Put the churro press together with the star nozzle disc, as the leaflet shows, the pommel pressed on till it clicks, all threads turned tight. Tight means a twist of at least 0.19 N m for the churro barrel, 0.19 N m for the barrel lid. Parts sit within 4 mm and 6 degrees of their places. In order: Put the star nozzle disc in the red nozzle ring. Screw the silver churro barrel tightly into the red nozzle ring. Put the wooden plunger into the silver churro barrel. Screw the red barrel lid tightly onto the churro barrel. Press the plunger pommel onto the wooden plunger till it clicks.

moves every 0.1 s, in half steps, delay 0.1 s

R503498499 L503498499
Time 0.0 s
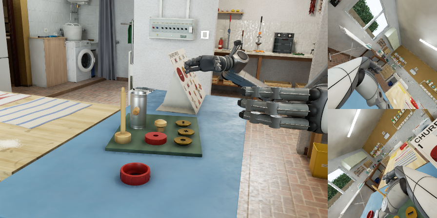C516 R537534522468512406405500532104t509490633i525612635m507613635r489613631e649576556 L543525367428507569569506572104t509510633i525388635m507387635r489387631e660568310

R503494499 L503494499
R503482499e498484499 L503482499e497486501
R502474501e498474499 L502474501e499476502
R503476499e499476497 L502478501e501478503
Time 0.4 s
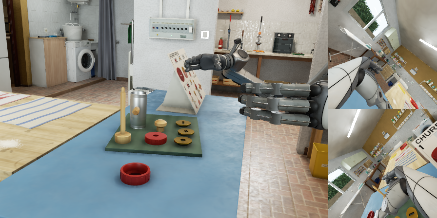C516 R536530522468512406405500532104t509490633i525612635m507613635r489613631e649573556 L542522368428507569569506572104t509510633i525388635m507387635r489387631e659565310

R503490499 L503490499
hold
hold
hold
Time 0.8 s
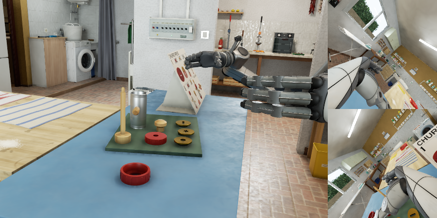C516 R537529522468512406405500532104t509490633i525612635m507613635r489613631e649571556 L542521367428507569569506572104t509510633i525388635m507387635r489387631e660564310

hold
B501501500
B503505499
B507513496
B512521494
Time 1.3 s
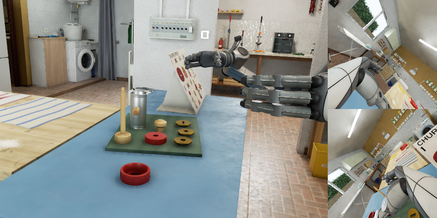C516 R536529522468512406405500532104t509490633i525612635m507613635r489613631e648571553 L542520367428507569569506572104t509510633i525388635m506387635r489387631e657564308

B517529492
B521536491
B525543489
B528548487
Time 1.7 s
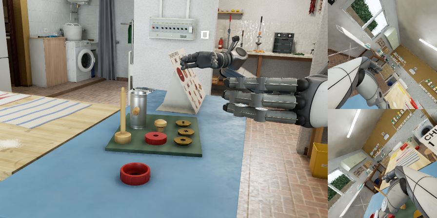C516 R529529512466512407406500535104t509490633i525612635m507613635r489613631e641571540 L531521357430507571571506570104t509510633i525388635m506387635r489387631e644564294

B531552485
B533556485
B535559485
B535559484
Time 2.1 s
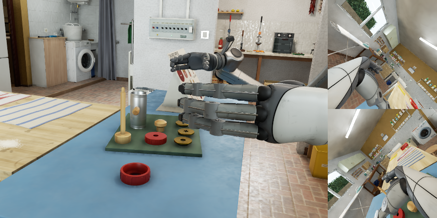C516 R520529498462512408408500538104t509490633i525612635m507613635r489613631e634571524 L516520344433507573574506567104t509510633i525388635m507387635r489387631e628564278

B535560484
B534559484
L504498500 B533556485
B531552486
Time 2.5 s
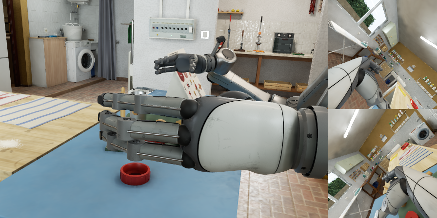C516 R507529481458512410410500543104t509490633i525612635m507613635r489613631e622571501 L495521326436507577577506564104t509510633i525388635m507387635r489387631e605564256

B528548487
B525543488
B522536490
B517529492
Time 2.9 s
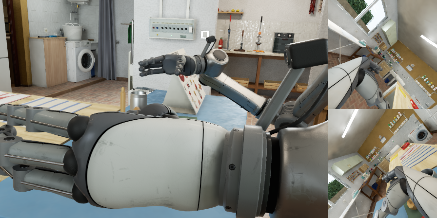C516 R495529467454512412411500546104t509490633i525612635m507613635r489613631e612571483 L477521313439507579580506560104t509510633i525388635m507387635r489387631e584564239

B512522494
B508514496
hold
hold
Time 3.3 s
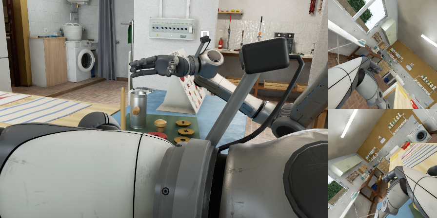C516 R489529460452512413412500548104t509490633i525612635m507613635r489613631e606571475 L469521307441507580581506559104t509510633i525388635m507387635r489387631e574564231

hold
hold
hold
hold
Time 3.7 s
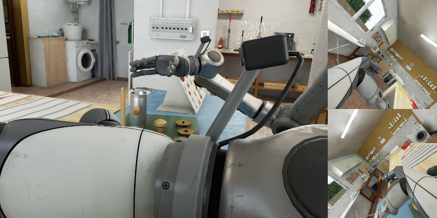C516 R490529462452512413412500548104t509490633i525612635m507613635r489613631e606571475 L469520308441507580581506559104t509510633i525388635m507387635r489387631e574564231

hold
hold
hold
Lm500501500
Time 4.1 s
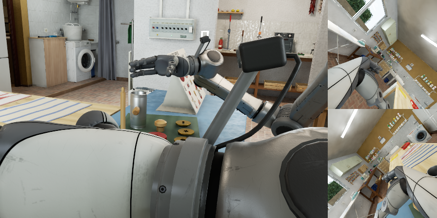C516 R490529461452512413412500548104t509490633i525612635m507613635r489613631e606571475 L469521308441507580581506559104t509510633i525388635m507387635r489387631e574564231

Li497500500m499516499r500509501
Li494500500m498543486r499540495
Li493500500m499559461r500566467
Li494500500m501546449r500556446
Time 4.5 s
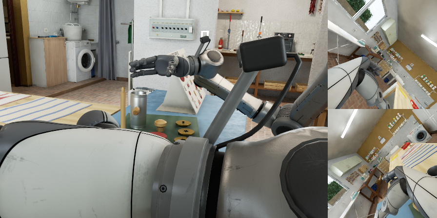C516 R490529461452512413412500548104t509490633i525612635m507613635r489613631e606571475 L469521308441507580581506559091t509510633i521388635m505419628r488414630e574564231

Lm502522461r502528451
Lm501505482
Lm501501495r501502492
Lm500500498r500500495
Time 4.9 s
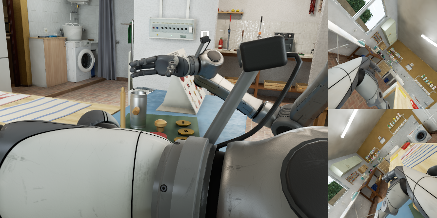C516 R490529461452512413412500548104t509490633i525612635m507613635r489613631e606571475 L469521308441507580581506559073t509510633i516388634m507453582r489457577e574564231

Lr500499496
hold
Ri499500500m500495500r500499500
Ri496500500m499469495r499481501
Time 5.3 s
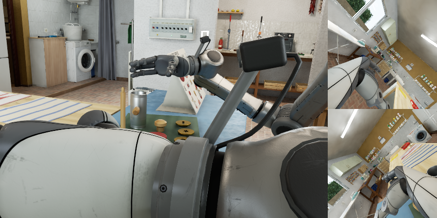C516 R490529461452512413412500548104t509490633i525612635m507613635r489613631e606571475 L469521308441507580581506559074t509510633i516388634m507453580r489457572e574564231

Ri493500500m499443473r499449488
Ri493500499m500444454r500434456
Rm501468453r501453446
Rm501490472r502481458
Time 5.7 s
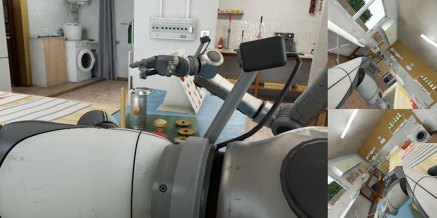C516 R490529461452512413412500548078t509490633i519610635m505557610r488561617e606571475 L469521308441507580581506559074t509510633i516388634m507453580r489456572e574564231

Rm501497492
Rm500499496r501499493
Rr500501495
hold
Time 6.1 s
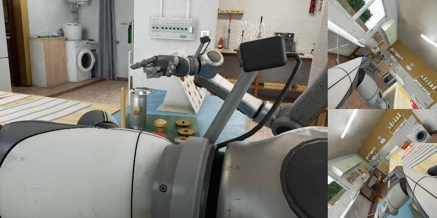C516 R490529461452512413412500548071t509490633i517608636m507546583r490542575e606571475 L469521308441507580581506559074t509510633i516388634m507453580r489456572e574564231

hold
hold
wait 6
R520514514509506493500t501504501i500501500 L504516525498510496500
R540532530519514488500t501508501i499497500 L505534551494520494500
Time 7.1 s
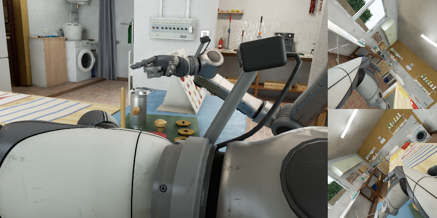C516 R490530461452513413412500548071t509490633i517608636m507547580r489543572e606571475 L469521308442507581581506558074t509510633i516388634m507453580r489456572e574564231

R555546544520516486500t502510501i500494500 L508546574492524493500
R561554550520516486500t502510500i500491500 L511554585492524493500e468500511
R563558551521516484500t500508501i500492501m500500499r500500499 L509558591492526493500
R563558551519514483500t500498500i500502500m500501500r500500499 L508560590492526493500
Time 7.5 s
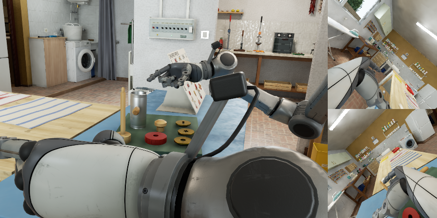C516 R503543473443533425420501560053t511503634i516599636m507547580r489543571e626568479 L471534328459515590591504541074t509510633i516388634m507453580r489456572e568564234

R563558551519514483500t500499499i500501499r500501500e572486500 L508560590492526493500
R563560551518514481500t500500499i500500499m500500501r500500501e568486498 L508560590491526492500
R563558551518516481500 L508560590491526492500
R563558551518516481500t500510501i500490501m500500499r500500499 L508560590490526494500
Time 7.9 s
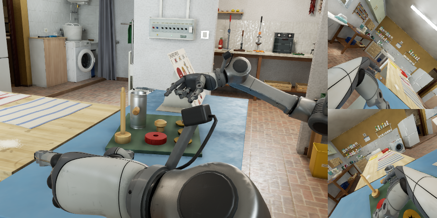C516 R516557485441551437428502569054t511503634i516599635m507547580r489543572e642565478 L473547348477522595597501523074t509510633i516388634m507453580r489456572e559566240

R562558548517514480500t501525499i501475499m500500497r500500497 L509558591490526497500e442496531
R559554546516514481500t500504500i500497500m500500499r500500499 L509558591490526497500
R548544537517514480500t499492499i500509499m500500501r500500501 L507560592489526496500
R533530526514514480500 L507560592489526496500
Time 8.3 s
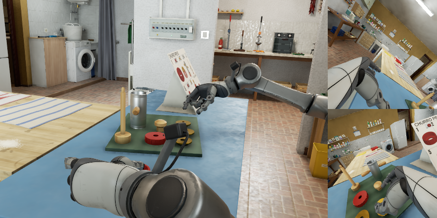C516 R528570496444566450436503577041t512512634i516591636m507547579r489543570e653560478 L475561369496530595600500504074t509510633i516388634m507453580r489456572e547567249

R518514513510510487500 L506558589490524497500
L506556585490524497500e433480547
R501496498501500498500 L505546570488526497500e426464535
L503532550489524498500e432456525
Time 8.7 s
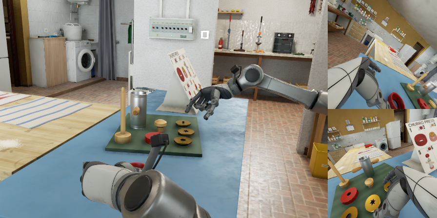C516 R531572498445571456440504580052t511504634i516597635m507547580r489544571e655558479 L477572386512535593599497488074t509510633i516388634m507453580r489456572e537565257

R502498497 L502516524494514499500e456468511
Le481484505
L502498497
hold
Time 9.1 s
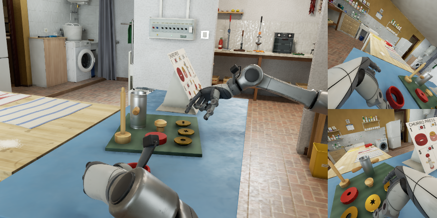C516 R531572498446571455440504580052t511504634i516597635m507547580r489544571e655558479 L477575391520539590598496480074t509510633i516388634m507453580r489456572e529560260

hold
hold
R501496498
R502494497 L500496496
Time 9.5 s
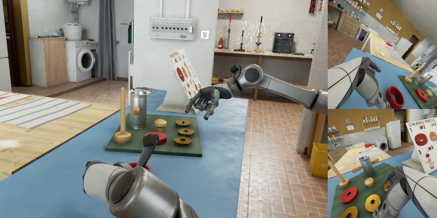C516 R531572498446571455440504580052t511504634i516597635m507547580r489544571e655558479 L477576391520539590598496480074t509510633i516388634m507453580r489456572e528560260

hold
hold
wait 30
R489522487e485520489
R478548478
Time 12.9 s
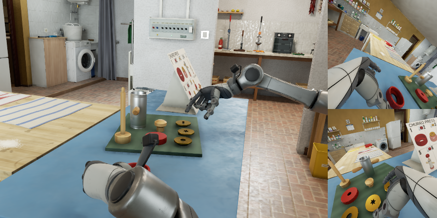C516 R530572498446571455440504580052t511504634i516597635m507547580r489544571e654559478 L477575391520539590598496480074t509510633i516388634m507453580r489456572e528559260

R472554477
R474548478
R476538477
R481530477
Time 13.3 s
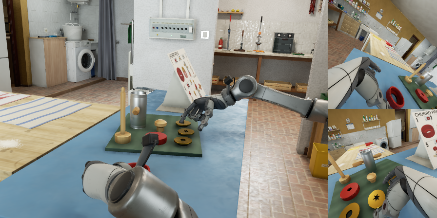C516 R524584493446571455440504580052t511504634i516597635m507547580r489544571e650565474 L477575391520539590598496480074t509510633i516388634m507453580r489456572e528559260

R489516487
hold
R501498498
hold
hold
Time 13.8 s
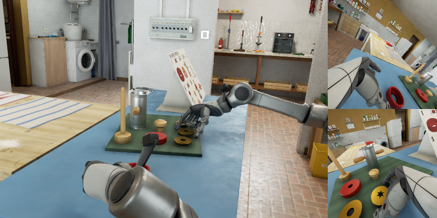C516 R522587491446571455440504580052t511504634i516597635m507547580r489544571e648566473 L477575391520539590598496480074t509510633i516388634m507453580r489456572e528559260

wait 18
Rt501504500i500496500
Rt501506500i500494500
Ri500494500
Rt501505500i500494500
Rt501505500i500494500
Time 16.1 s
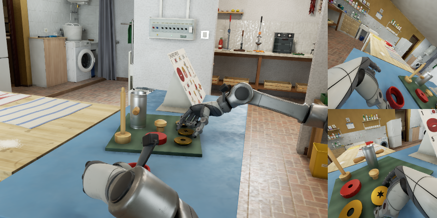C516 R522587491446571455440504580043t512510634i517590635m507547580r489544571e648566473 L477575391520539590598496480074t509510633i516388634m507453580r489456572e528559260

Ri500495500
Rt501504500i500495500
Ri500495500
Rt500499500i500499500
Rt500504500i500495500m500500499r500500499
Rt500509500i500491499m500500496r500500497
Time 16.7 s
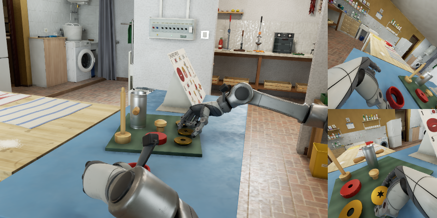C516 R522587491446571455440504580037t512513634i516585635m507547580r489544571e648566473 L477575391520539590598496480074t509510633i516388634m507453580r489456572e528559260

Rt501513499i501488498
R501484494t500512499m500500497r500500497
R499458490t500514499i501487499m500500497r500500497e490496508
R488444472500496500500t500513499m500500497r500500497e480496514
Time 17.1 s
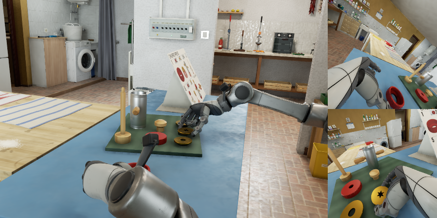C516 R522583490446571455440504580035t513514634i516584635m507547575r489544567e648566474 L477575391520539590598496480074t509510633i516388634m507453580r489456572e528559260

R472452442500490500500t500513499m500500497r500500497e465502512
R458466417500488500500t500513498m500500497r500501497e453510509
R453476410500486500500t500513499i502487498m500500497r500501497e446516505
R454480408500484500500t500513499m500500497r500501497e441518502
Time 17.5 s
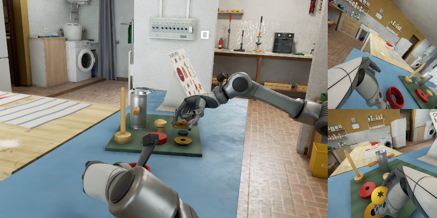C516 R514576475449571451434504575035t513515634i516584636m507547571r489545563e639568476 L477575391520539590598496480074t509510633i516388634m507453580r489456572e528559260

R454480408500484500500t500513499m500500497e437518498
R454484408500486500500t500513498m500501498r500501498
R455490407500486500500t500514498m500501498
R455496407500486500500t500514498r500502499e430520485
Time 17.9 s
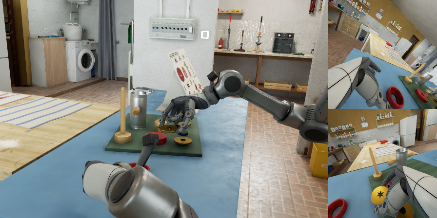C516 R504573455455571446426504567035t513514634i517583636m507548568r489546561e625571475 L477575391520539590598496480074t509510633i516388634m507453580r489456572e528559260

R452500407499486502500t500513499e430524477
R454506408499484502500t500513499e430522473
R454510408500484500500t500513499e432518470
R456510409500486500500t500514499e433516468
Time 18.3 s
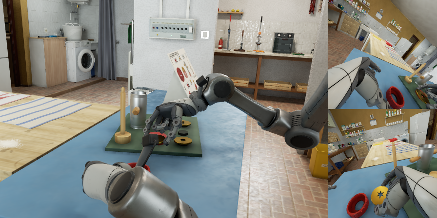C516 R493575435461571441419504558036t513514634i517583636m507548568r489547560e611576469 L477575391520539590598496480074t509510633i516388634m507453580r489456572e528559260

R455510411500486500500t500514498e434514466
R462516422500488500500t500514498
R473522443500490500500t500513498
R487522467t500513499
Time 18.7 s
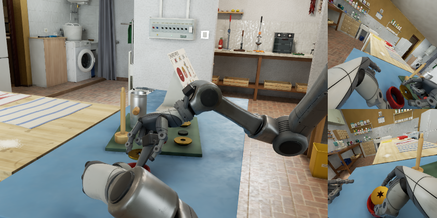C516 R485579418467571438414504551035t513514634i517583636m507548568r489547560e600579463 L477575390520539590598496480074t509510633i516388634m507453580r489456572e528559260

R495512488t500513499
Rt500513499
Rt500513499 L503498499
Rt500513499
Rt500514499
Rt500514498
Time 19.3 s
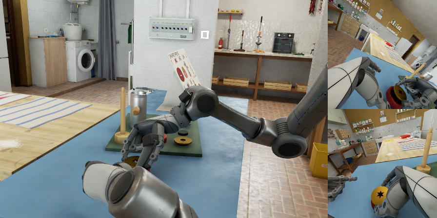C516 R484581417467571438414504550036t513514634i517583636m507548568r489547560e599579462 L477575390520539590598496480074t509510633i516388634m507453580r489456572e528559260

R503498502t500513498
Rt500513498
Rt500513499
Rt500513499
Rt500513499
Rt500514499
Rt500514499
Rt500513499
Rt500513498
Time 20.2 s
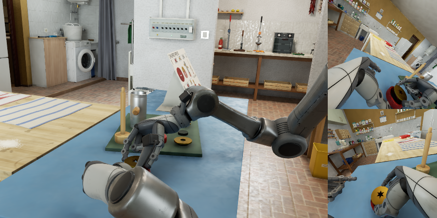C516 R484581417467571438414504550036t513514634i517583636m507548568r489547560e599579462 L477575390520539590598496480074t509510633i516388634m507453580r489456572e528559260

Rt501513498
Rt501513498
R503506499t501513499
R501518498t501513499
R501518498t501513499
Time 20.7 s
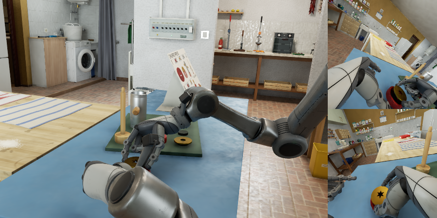C516 R484582417467571438414504550036t513514634i517583636m507548568r489547560e600579462 L477575390520539590598496480074t509510633i516388634m507453580r489456572e528559260

Rt501513499
Rt500514499i500488498
Rt501514499
Rt501514499
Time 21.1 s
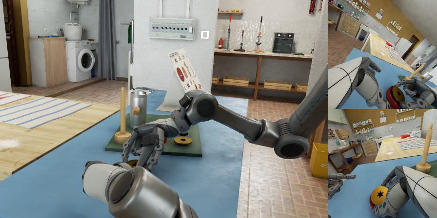C516 R484584417467571438414504550036t513514634i517583636m507548568r489547560e601579461 L477575390520539590598496480074t509510633i516388634m507453580r489456572e528559260

Rt500514498
Rt501514498
Rt501514498
Rt501513498
Rt501513499
Rt501513499
R503498499500500500500t501513499
Rt501514499
Rt501514499
Rt501514499
R503498499500500500500t501513498
Rt501513498
Rt501513498
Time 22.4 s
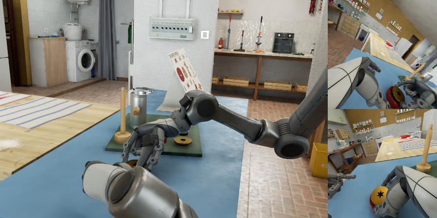C516 R484584417467571438414503550035t513514634i516583635m507548568r489547560e601580461 L477575390520539590598496480074t509510633i516388634m507453580r489456572e528559260

Rt501513499
Rt501509499i501491499
Rt500503500i500497500
Rt500499500i500501500
hold
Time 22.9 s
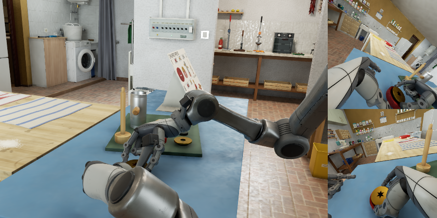C516 R484584417467571438414503550037t512513634i517584636m507548568r489547560e601580461 L477575390520539590598496480074t509510633i516388634m507453580r489456572e528559260

Ri500501500
Rt500499500i500501500
Rt500497500i500504500
Rt499494500i500511500m500499504r500498503
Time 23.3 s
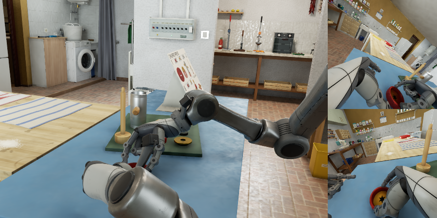C516 R484584417467571438414503550039t512512634i517585635m507548568r489547560e601580461 L477575390520539590598496480074t509510633i516388634m507453580r489456572e528559260

Ri499512500m500498507r500499505
Rt500498500i500507500m500498508r500499506
R502492504i500501500m500500507r500499506
R507470516501500498500i500498500m500501505r500499505
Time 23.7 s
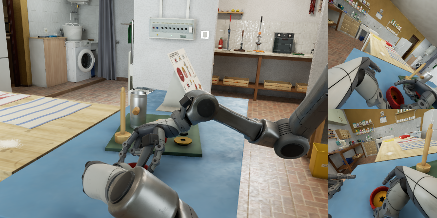C516 R484583417467571438414503550047t512508634i516596636m507546576r489545567e601579462 L477575390520539590598496480074t509510633i516388634m507453580r489456572e528559260

R512448535504502498500i500498500m500501504r500498504
R514442564510510494500r500499503e486472540
R513444584515518490500e482466543
R511446592519522488500e478460550
